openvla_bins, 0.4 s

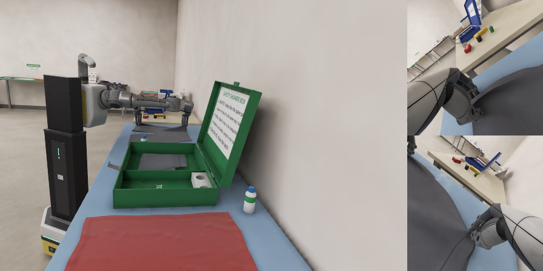R -177 -89 2183, -8 96 27, -20 -28 94, 0, tips 20 55 130, 26 64 136, 6 60 135, -11 55 131. L -601 -106 2253, -8 95 29, 22 30 -93, 26, tips 15 -28 134, 25 -70 135, 7 -71 135, -11 -71 131. Base. Camera 557, 8 -96 -26

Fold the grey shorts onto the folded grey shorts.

128 128 128 128 128 128 0 128 128 128 128 128 128 128 128 128 128 128 128 128 128 127 131 128 129 0 132 102 117 126 144 121 128 139 125 128 134 128 128 128 128
